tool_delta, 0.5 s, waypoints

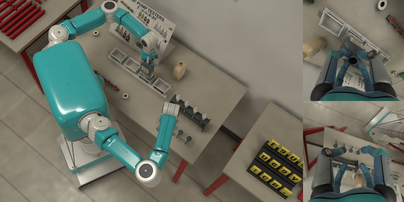R 143 1516 564, 1 100 1, -44 0 90, 50, tips 0 -32 123, 32 0 123, 0 32 123, -32 0 123. L 48 1594 992, -1 100 1, -74 0 -67, 20, tips 0 15 123, 17 0 122, 0 -18 123, -17 0 122. Base. Camera 1796, 4 91 42, 100 -4 0

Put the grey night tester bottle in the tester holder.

R498501500500501500500t500500500i500500500m500500500r500500500 L500500550500499501486t500484491i478498487m499524487r523499486 B502500502
